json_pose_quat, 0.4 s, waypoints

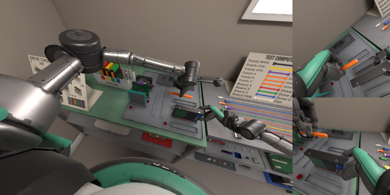R 434 -174 68, 0 62 -79, 100 2 1, 21, tips 17 29 124, 24 64 125, 7 64 124, -10 43 56, -22 42 51. L 478 -54 169, -3 0 -100, -100 0 3, 1, tips 15 -35 124, 16 -57 125, 7 -45 63, -10 -43 56, -22 -42 51. Base. Head 17 49. Camera 87 23 563, 61 19 -77, 28 -96 -1
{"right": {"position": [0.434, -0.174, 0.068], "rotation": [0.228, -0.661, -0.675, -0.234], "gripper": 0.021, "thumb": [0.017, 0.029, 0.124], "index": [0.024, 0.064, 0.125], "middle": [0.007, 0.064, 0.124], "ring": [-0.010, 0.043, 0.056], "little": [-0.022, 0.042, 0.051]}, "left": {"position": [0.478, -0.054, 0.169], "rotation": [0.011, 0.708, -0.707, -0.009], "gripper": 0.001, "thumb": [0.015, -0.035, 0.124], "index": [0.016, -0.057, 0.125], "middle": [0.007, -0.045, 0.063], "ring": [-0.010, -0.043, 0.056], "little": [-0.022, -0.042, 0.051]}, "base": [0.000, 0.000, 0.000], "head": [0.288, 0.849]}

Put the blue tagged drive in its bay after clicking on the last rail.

{"right": {"rotation": [0.229, -0.664, -0.673, -0.232], "gripper": 0.005, "thumb": [0.023, 0.053, 0.116], "index": [0.022, 0.053, 0.122], "middle": [0.006, 0.054, 0.120], "ring": [-0.010, 0.042, 0.056], "little": [-0.021, 0.042, 0.051]}, "left": {"position": [0.440, -0.113, 0.149], "rotation": [0.014, 0.707, -0.707, -0.013], "gripper": 0.000, "thumb": [0.016, -0.046, 0.120], "index": [0.017, -0.047, 0.122], "middle": [0.006, -0.045, 0.063], "little": [-0.022, -0.042, 0.050]}, "head": [0.287, 0.847]}
